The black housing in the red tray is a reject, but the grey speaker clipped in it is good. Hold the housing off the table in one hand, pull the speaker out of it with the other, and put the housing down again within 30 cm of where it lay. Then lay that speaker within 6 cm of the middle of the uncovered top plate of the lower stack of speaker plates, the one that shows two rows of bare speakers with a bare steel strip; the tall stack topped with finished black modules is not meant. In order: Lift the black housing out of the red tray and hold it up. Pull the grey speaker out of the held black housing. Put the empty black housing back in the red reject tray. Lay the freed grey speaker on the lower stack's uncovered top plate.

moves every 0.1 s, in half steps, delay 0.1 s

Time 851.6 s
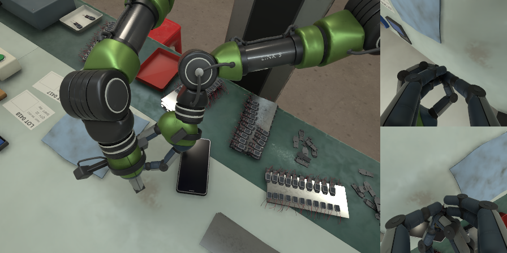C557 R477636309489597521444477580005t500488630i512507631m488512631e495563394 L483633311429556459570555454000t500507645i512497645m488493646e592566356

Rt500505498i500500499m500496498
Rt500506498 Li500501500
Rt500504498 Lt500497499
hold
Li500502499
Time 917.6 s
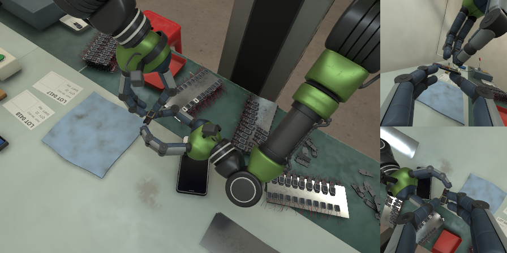C557 R489607330506597477401504491012t500485646i512514646m488514647e502566420 L489618326403486519521486597021t500520646i512481647m488481647e579564341

R502512504491486500500
R502510504494488501500
hold
hold
hold
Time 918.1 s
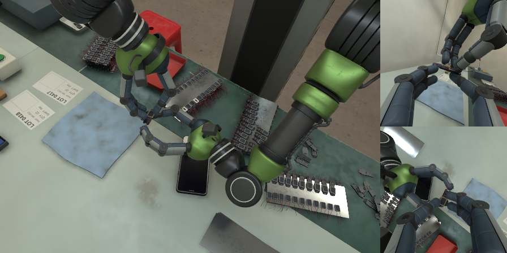C557 R489610330508596472402503482012t500485646i512514646m488514647e503566421 L489618326403486519521486597021t500520646i512481647m488481647e579564341

R501500502
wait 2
R502500499500502500500
R502502499499504498500
R502504499
R502504499500504500500
R501504502 L503498501498500501500
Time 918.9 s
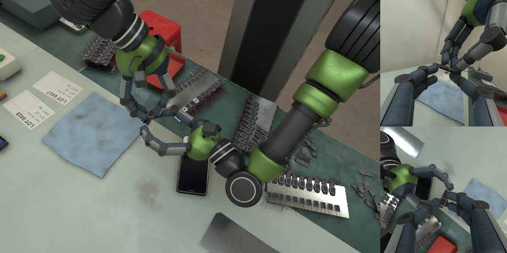C557 R489610330508596472401504483012t500485646i512514646m488514647e503566421 L489618326403486519521486597021t500520646i512481647m488481647e579564341

R501504502
L502496499496500502500
R503502501 L500496500496500502500
R503502501 L500496500496500502500t500500499
Ri500501500
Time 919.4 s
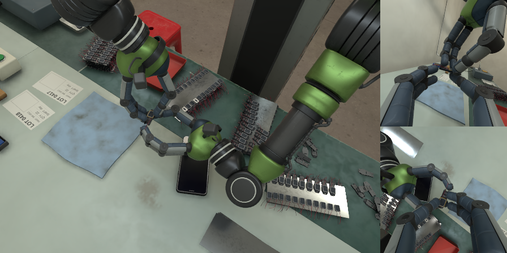C557 R489611330508596472401504484012t500485646i512514646m488514647e503566421 L489618326403486519521487597021t500520646i512481647m488481647e579564341

hold
hold
hold
hold
hold
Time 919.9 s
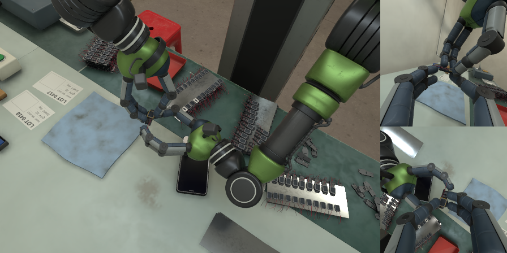C557 R489611330508596472401504484012t500485646i512515646m488514647e503566421 L489618326403486519521488597021t500519645i512481647m488481647e579564341

Rm500501500 Lt500500501
hold
Rt500499500
hold
R501498502i500499500
